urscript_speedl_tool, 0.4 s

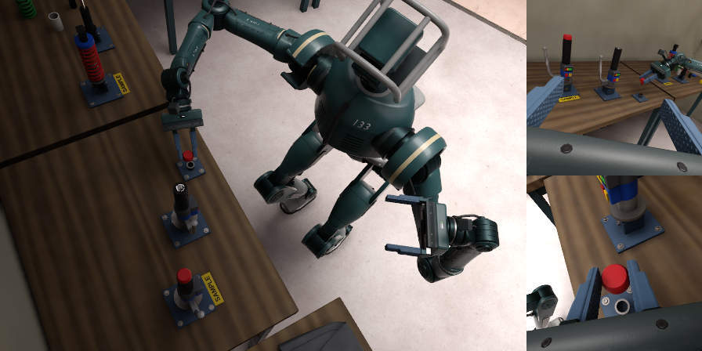R -101 1110 641, 20 60 -78, -97 1 -24, 30. L 387 924 380, -99 7 13, 13 0 99, 110. Base. Camera 1227, 9 88 46, 99 -10 0

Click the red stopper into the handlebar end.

speedl(in_tool([0.223, 0.037, -0.018, 0.00, 0.00, 0.00]), a=5) # right
rq_move(255) # right
speedl(in_tool([0.000, 0.000, 0.000, 0.00, 0.00, 0.00]), a=5) # left
rq_move(0) # left
set_base([0.000, 0.000, 0.000])
